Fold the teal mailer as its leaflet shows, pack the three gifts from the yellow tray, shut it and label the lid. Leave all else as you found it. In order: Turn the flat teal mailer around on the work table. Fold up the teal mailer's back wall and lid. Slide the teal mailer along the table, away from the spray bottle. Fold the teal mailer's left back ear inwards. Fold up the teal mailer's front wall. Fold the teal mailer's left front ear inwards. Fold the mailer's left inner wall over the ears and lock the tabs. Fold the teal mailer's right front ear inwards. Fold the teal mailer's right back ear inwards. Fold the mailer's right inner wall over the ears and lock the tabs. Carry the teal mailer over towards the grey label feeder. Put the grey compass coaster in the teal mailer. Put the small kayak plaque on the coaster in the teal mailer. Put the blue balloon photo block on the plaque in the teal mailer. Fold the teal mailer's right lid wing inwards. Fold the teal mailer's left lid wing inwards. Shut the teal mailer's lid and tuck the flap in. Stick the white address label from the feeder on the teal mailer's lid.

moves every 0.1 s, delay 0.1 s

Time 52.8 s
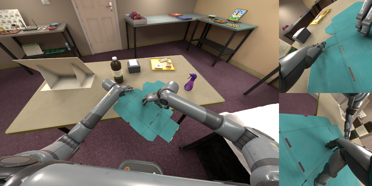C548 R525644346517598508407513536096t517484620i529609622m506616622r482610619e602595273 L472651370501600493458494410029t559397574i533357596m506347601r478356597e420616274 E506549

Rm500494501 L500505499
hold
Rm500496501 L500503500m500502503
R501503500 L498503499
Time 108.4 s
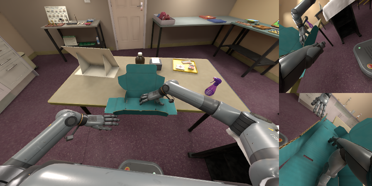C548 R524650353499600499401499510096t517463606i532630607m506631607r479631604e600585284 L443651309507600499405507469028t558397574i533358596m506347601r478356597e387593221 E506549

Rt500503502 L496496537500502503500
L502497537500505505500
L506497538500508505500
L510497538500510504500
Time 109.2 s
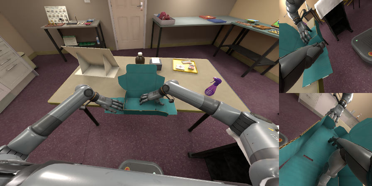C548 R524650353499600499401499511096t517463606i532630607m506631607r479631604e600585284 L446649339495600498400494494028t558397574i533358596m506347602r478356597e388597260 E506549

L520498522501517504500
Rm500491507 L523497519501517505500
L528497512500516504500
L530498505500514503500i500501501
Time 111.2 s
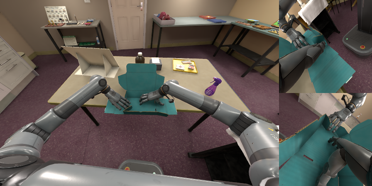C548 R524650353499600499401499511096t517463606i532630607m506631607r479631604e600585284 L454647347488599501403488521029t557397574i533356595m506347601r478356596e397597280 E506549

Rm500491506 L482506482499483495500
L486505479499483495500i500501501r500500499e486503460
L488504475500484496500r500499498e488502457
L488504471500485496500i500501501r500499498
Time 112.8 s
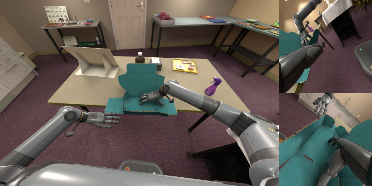C548 R524650353499600499401499511096t517463606i532630607m506631607r479631604e600585284 L447650310514599502404514477028t558397574i533357596m506347601r478356597e386593226 E506549

L541508498498503491500
Rt500503502 L529501506498502494500
L515494514499501497500
L506492519
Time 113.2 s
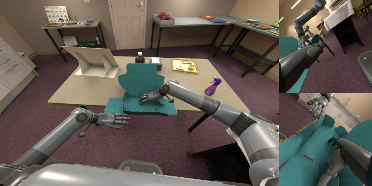C548 R524650353498600500401499511096t517463606i532630607m506631608r479631604e600585284 L462651311524597499405524479028t558397574i533357596m506347601r478356597e389599230 E506549

Rm500491506 L502494519
L500496513r500499500
R502515498t500502502m500490505 Lr500499500
Lr500497497
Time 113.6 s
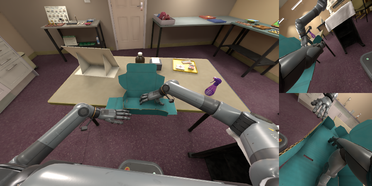C548 R524650353499600500401499511096t517463606i532630607m506631608r479631604e600585284 L463648316525597498405524481028t558397574i533357596m506347601r478358600e389601237 E506549

L500501504r500498497
Lr500497496
Rm500491506 L500502502r500496495
L499507491
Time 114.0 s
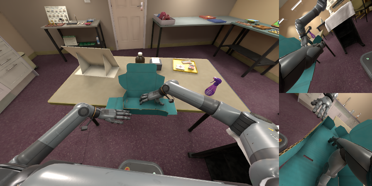C548 R524650353499600499401499511096t517463606i532630607m506631607r479631604e600585284 L463648316525597499405524481028t558397574i533357596m506347601r479359602e389601237 E506549

L495511481499498499500r499495493
L479511486501499497500r500496495
L461508497503499494500r500497497
L453508503504499492500e504497481
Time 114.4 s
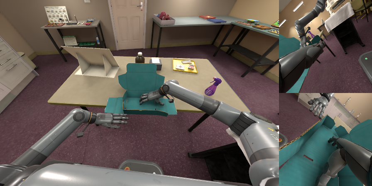C548 R524650353499600499401499511096t517463606i532630607m506631607r479631604e600585284 L457652310528596501406528480028t558397574i533357596m506347601r478357598e389599229 E506549

L452508504504499492500r500498498e506501487
L453507504504499493500
L457506504504499494500
L474505503502499496500r500499499
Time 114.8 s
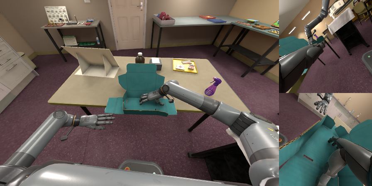C548 R524650353499600499401499511096t517463606i532630607m506631607r479631604e600585284 L436655311540591508411540481028t558397574i533357596m506347601r478355596e391599223 E506549

Rt499503502 L491503502500500499500
L500501502
hold
hold
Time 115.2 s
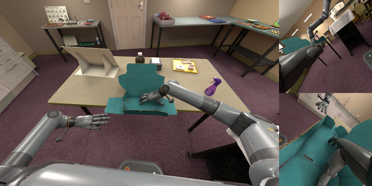C548 R524650353499600499401499511096t517463606i532630607m506631607r479631604e600585284 L432655312542590510412543481028t558397574i533357596m506347601r478354595e391600223 E506549

hold
Lt504502501i500502502m500501501
Lt519518511i499509510m500507506r500502502
Lt522546529i497522520m500521516r501511511
Lt502575544i496531523m500530518r502519517
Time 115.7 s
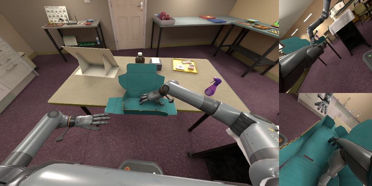C548 R524650353499600499401499511096t517463606i532630607m506631607r479631604e600585284 L432655312541591509412543481032t568404578i533362602m506351605r478355597e391599223 E506549

Lt459591541i497524516m500530515r503527519
Rm500491507 Lt444574524i498515508m500526508r502523514
Lt451546507i499508504m500517505r502516508
Lt477522497r501512505
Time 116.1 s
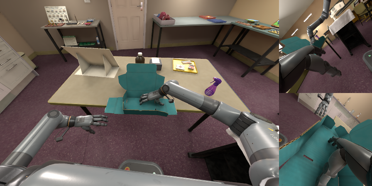C548 R524650353499600499401499511096t517463606i532630607m506631607r479631604e600585284 L432655312541591509412542481093t535498625i530390622m506387623r481383617e391599223 E506549

Rt500503502 Lt488510497m500504501
L501504504500500496500t494494500i499506502m500507500r501511502
L504508507502501488500t496486501i499510501m500512500r501513500
Rm500490506 L506511510503501483500t498484501i499511500m500512500r501512500
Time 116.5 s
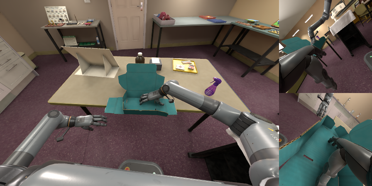C548 R524650353498600500401498511096t517463606i532630607m506631608r479631604e600585284 L432656312546588510414547481094t518507623i529398625m506396625r482396621e392600223 E506549

L506513511504501482500t500488500i499510499m500512500r501511500
Rm500490505 L506513511504501482500t500489500i499509499m500512500r501512500
Rt500502502 L507513510503501482500t500489500i499511500m500512500r501512500
L507513512503501482500t500493500i499512500m500512500r501511500
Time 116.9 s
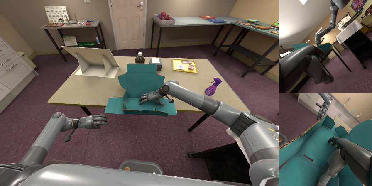C548 R524650353498600500401499511096t517463606i532630607m506631608r479631604e600585284 L436661316569571514430570486063t517491624i527411624m506412625r484411621e399609231 E506549

L507513514503501482500t500496500i499506500m500505500r500505500
Rm500491506 L506511517503500484500t500498500i500505500m500505500r500505500
L505508520502499488500t500495500m500501500
L503505523502499492500t500501500m500502500r500502500
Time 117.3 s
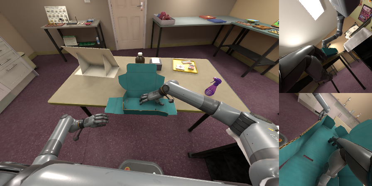C548 R524650353499600499401499511096t517463606i532630607m506631607r479631604e600585284 L439665322585551517450586490048t517485624i526421625m506420625r484420621e406616244 E506549

L502504523501499493500t500497500i500503500m500502500r500501500
L503500522500499493500t500501500i500501500m500501500r500501500
L504493520500501492500i500499500
L503484516500502493500i500499500
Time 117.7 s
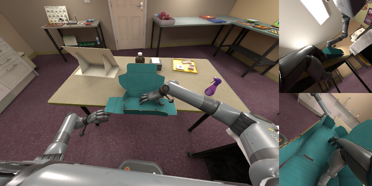C548 R524650353499600500401499512096t518463606i532630607m506631607r479631604e600585284 L441664331590539519461592491044t517483624i526423625m506422625r485421621e411617258 E506549

R503515496t498503502 L503477510499502497500t500501500
L503472506498502500500e491500484
Rt497503502 L503469504498502502500e488499480
Rt497503502 L504469503498502504500e488497481
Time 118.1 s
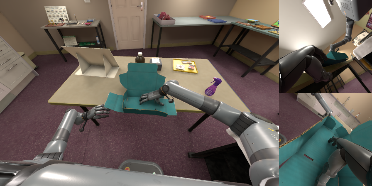C548 R524650353499600499401499513096t518463606i532630607m506632607r479631604e600585284 L442653335592536516465593492046t517484624i526422625m506422625r485422621e410616259 E506549

Rt497503502 L507470502498503506500
L511471503498506508500
Rt496503503 L513472504498509510500
L515473506498511510500
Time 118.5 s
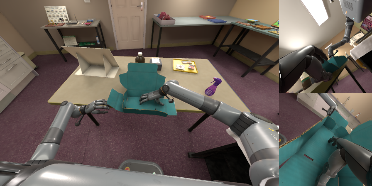C548 R524650353499600499401499513096t518463606i532630607m506632607r479631604e600585284 L446640335589545508455589493045t517484624i526422625m506423625r485422621e405615253 E506549

Rm500490507 L517475507498513510500m500498500
Rt496503502 L520479508499514510500
Rm500489507 L524482509500513509500
R502515497 L526485511500510509500m500498500
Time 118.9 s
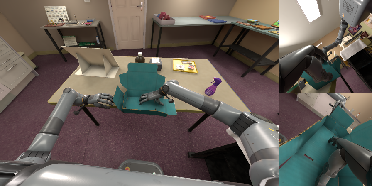C548 R524650353499600499401499513096t517463607i532630607m506632607r479631604e600585284 L453630337581558490441581502046t517484624i526422625m506422624r485422621e401610260 E506549

L527488513500507509500e500492522
Rt496503502 L527491515501504509500e501492521
L526494518501501508500
L526498520501498509500
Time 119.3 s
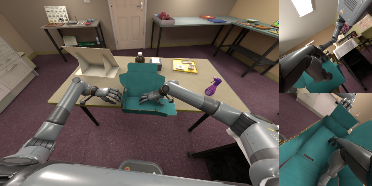C548 R524650353499600499401499513096t517463606i532630607m506632607r479631604e600585284 L465625342571569483432572509046t517484624i526422625m506422624r485422621e401607270 E506549

Rt496503502m500489506 L525502520503496510500
L523507519505494511500
L521512518506492512500
Rm500489506 L517515516507491514500i500499500
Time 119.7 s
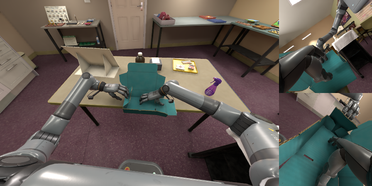C548 R524650353499600500401499513096t517463606i532630607m506631607r479631604e600585284 L475627350560580492421560508046t517484624i526423625m506422624r485422621e404606276 E506549

R504515497 L513516513507491515500
L508514510505493511500m500501500
L503508506503496505500
L501504503
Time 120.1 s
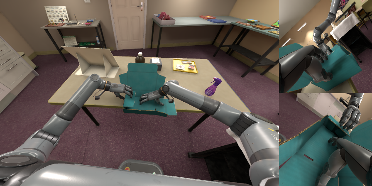C548 R524650353499600499401499513096t517463606i532630607m506632607r479631604e600585284 L479632355545589505411545504047t517484624i527421625m506421624r485422621e403605277 E506549

Rt496503502m500488507 Li500502500
hold
L499506504500501501500t500495500i500505500m500505500r500505500
L498509507502502501500t500499500
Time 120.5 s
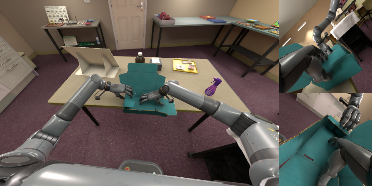C548 R524650353499600499401499513096t517463606i532630607m506632607r479631604e600585284 L479632355545589506411544504047t517485624i526421625m506422624r485422621e403605277 E506549

L496510508502502500500r500505500
L493508507t500496499i500502500m500501500
L491507505500500502500t500493499i500504500m500502500
Rm500487507 L492506504500500504500
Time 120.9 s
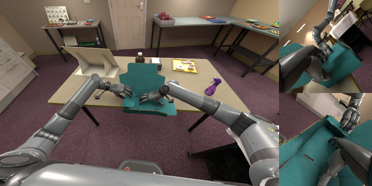C548 R524650353499600499401499513096t517463606i532630607m506632607r479631604e600585284 L477633357545589507411545508044t517482623i526421625m506422625r485427621e404605278 E506549

R503515497 L494509503499500506500
L496514502500499509500m500504499
L497516502500499509500
hold
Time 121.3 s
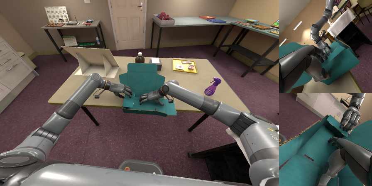C548 R524650353499600500401499513096t516463606i532630607m506631607r479631604e600585285 L476634358539592509408538508042t517477623i527418625m506418625r485427621e403604279 E506549

Rm500487507
R503515499t498503502
hold
Rt499503502
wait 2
Rt499503502
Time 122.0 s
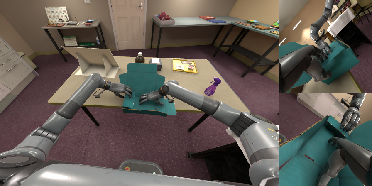C548 R524650353499600500401499512096t516463606i532630607m506631607r479631604e600585285 L476634358538592509408538508043t517477623i527417625m506418625r485427621e403603279 E506549

hold
Rt499503502
hold
hold
Rt500503502 L498515502
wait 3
Rm500488508
hold
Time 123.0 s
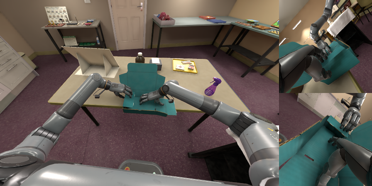C548 R524650353499600500401499512096t517463606i532630607m506631608r479631604e600585285 L476634358538592509408538508043t517477623i527417625m506418625r485427621e403603280 E506549

hold
R503515498t499502502m500488507
hold
hold
hold
Rm500488506
hold
Rt500502502
Rm500489506
hold
hold
hold
hold
hold
Rm500489506
Rm500489505
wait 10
Rm500489507
hold
hold
hold
L497515502
hold
R503512499t500502501
R502505499497499497500 L497514502499500503500
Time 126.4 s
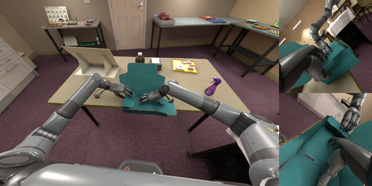C548 R524650353499600500401499512096t517463606i532630607m506631607r479631604e600585285 L476634358538592508408538508043t517477623i527417625m506418625r485427621e403603279 E506549

R502496499497500497500
R502488500498501497500 L498512502500499503500
R501483502499501498500t500499499m500495503 L499511501500499502500
R500481503500501499500t500498498m500506496e505488503
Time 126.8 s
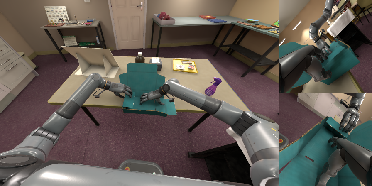C548 R525647352501600497401501513096t517465608i532630607m506622613r479631604e601584284 L476634357539592508408538508042t517477623i527418625m506418625r485427621e402603278 E506549

R501483501500503500500m500510494 L498510502500500502500
R507487496499510501500
R512491492499516501500m500505497
R513493490499518502500t500498499 L498510501
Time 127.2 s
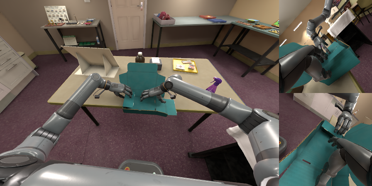C548 R526639351500600497402501521096t517465607i532630607m506629609r479631604e605579282 L477633357540591509409540509041t517477623i527419625m506419625r485427621e403604278 E506549

R512494490499517502500
R513494491499517502500
R512494491499518502500 L497510501
R512494490499518502500
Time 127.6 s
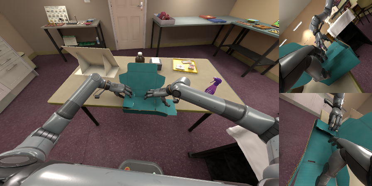C548 R532635346497600497411499546096t517463607i532630607m506631608r479631604e613577273 L477633357540591509409539509041t517477623i527419625m506420625r485427621e403604278 E506549

R512494491499518502500
R511495493499518501500
R508497495500517501500
R506499497500517501500
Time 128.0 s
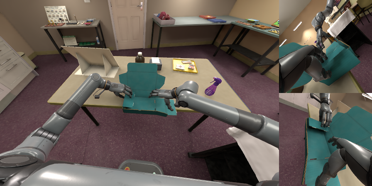C548 R537632342494600498428497569096t517464607i532630607m506631608r479631604e619576263 L477633357540591509408539509041t517477623i527419625m506420625r485427621e403604278 E506549

R505500498500518501500
R505501499500518500500
R504502500500517500500
R503502500500518500500
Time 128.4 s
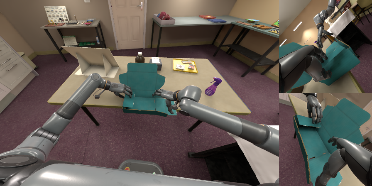C548 R539631340492600500449496586096t517464607i532630607m506631608r479631604e620580257 L477633357540591509408539509041t517477623i527419625m506420625r485427621e403604278 E506549

R503501500501518500500
R503501500501518500500
R504502500501518501500
R504503500501518500500e494512497
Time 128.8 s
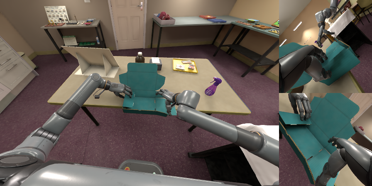C548 R541631340492600504475494597096t517464607i532630607m506631608r479631604e618586254 L477633357540591509408539509041t517477623i527419625m506420625r485427621e403604278 E506549

R503503501501517500500
R502503501502517500500
R503506501504517500500
R503509502507514499500
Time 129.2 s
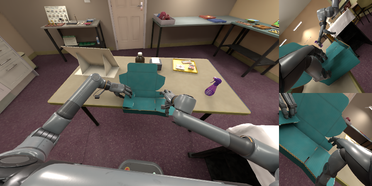C548 R543632340493599508502492600096t517464607i532630607m506631608r479631604e615593253 L477634357540591509408539509041t517477623i527419625m506420625r485427621e403604278 E506549

R502511505509510498500
R501510513508505499500
R501509520506501499500
R501507526
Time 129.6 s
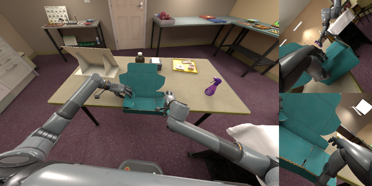C548 R544635342497598521518480596096t517463607i532630607m506631608r479631604e610599251 L477634357540591509408539509041t517477623i527419625m506420625r485427621e403604278 E506549

R501504527499500500500e494499518
R502505526495500501500t500499499
R502506522491500502500
R501509512487500502500
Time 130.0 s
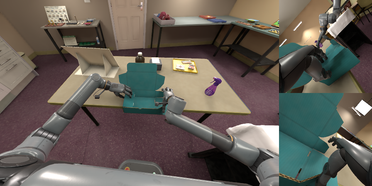C548 R545638353497598520518481597096t517463607i532630607m506631608r479631604e608599257 L477634357540591509408539509041t517477623i527419625m506420624r485427621e403604278 E506549

R499510500486500502500
R498508487490500502500
R498504482t501499499
R498504487498500500500
